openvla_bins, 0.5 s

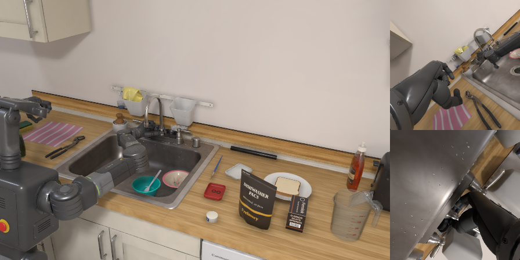R -182 3 1821, 96 -2 27, -25 -44 86, 20, tips 16 28 124, 21 65 125, 6 62 125, -10 42 56, -22 42 51. L -673 -62 1560, 38 59 71, -63 73 -28, 16, tips 17 -25 107, 17 -69 108, 6 -43 74, -10 -40 66, -21 -39 60. Base. Camera 865, 2 -90 -45

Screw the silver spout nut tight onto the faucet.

128 128 128 128 124 126 70 124 88 149 128 151 136 130 150 138 128 128 128 128 128 128 128 128 128 128 128 128 43 128 128 128 128 128 128 128 128 128 128 128 128 128 128 128 128 128 128
